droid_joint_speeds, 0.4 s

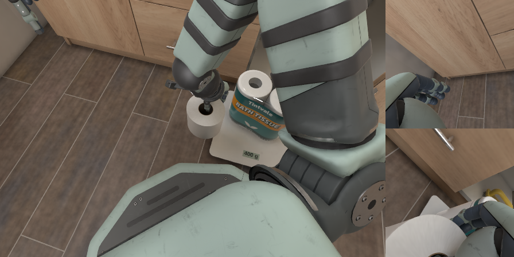R joints 139 2 22 135 44 1 69, 371 -234 227, -14 8 -99, 52 -84 -14, 27, tips 14 19 105, 18 60 105, 3 58 105, -11 55 102. L joints 156 11 46 91 43 -33 -3, 524 52 523, -8 -16 -98, -100 3 8, 81, tips 13 10 103, 18 -89 104, 3 -89 105, -11 -90 102. Torso joints 53. Camera 106 -29 764, 37 -20 -91, -47 -88 0

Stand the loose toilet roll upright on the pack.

[0.53, 0.32, -0.16, 0.07, 0.16, -0.60, 0.13, 0.84, -0.004, 0.000, 0.001, 0.000, 0.000, 0.000, 0.000, 0.000, 0.000, 0.000, -0.003, -0.002, 0.00, 0.00, 0.00, 0.00, 0.00, 0.00, 0.00, 0.00, 0.000, 0.000, 0.000, 0.000, 0.000, 0.000, 0.000, 0.000, 0.000, 0.000, 0.000, 0.000, -0.001]
